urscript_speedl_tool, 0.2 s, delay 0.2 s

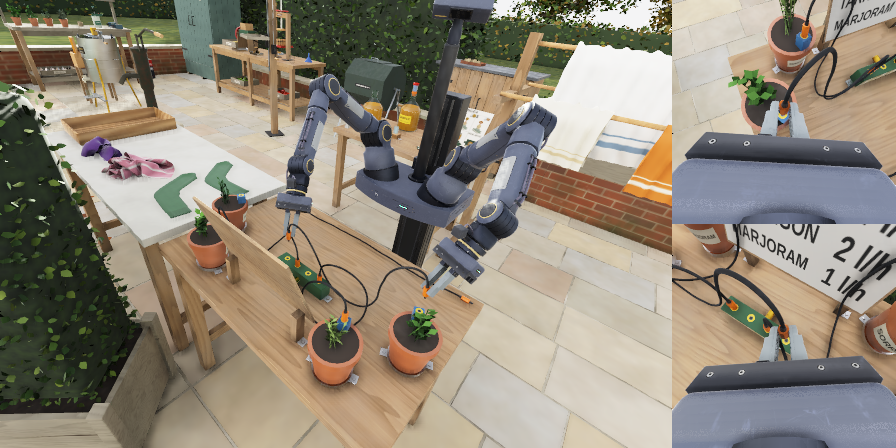R -100 605 812, -9 76 -65, -100 -5 9, 14. L 272 538 533, -59 75 -29, -38 5 92, 14. Base. Camera 759, 5 57 82, 100 -8 0

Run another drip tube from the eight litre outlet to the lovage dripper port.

speedl(in_tool([-0.032, 0.005, 0.036, 0.01, 0.06, 0.04]), a=5) # right
rq_move(255) # right
speedl(in_tool([-0.012, -0.002, 0.015, -0.02, 0.08, -0.06]), a=5) # left
rq_move(254) # left
set_base([0.000, 0.000, 0.00])
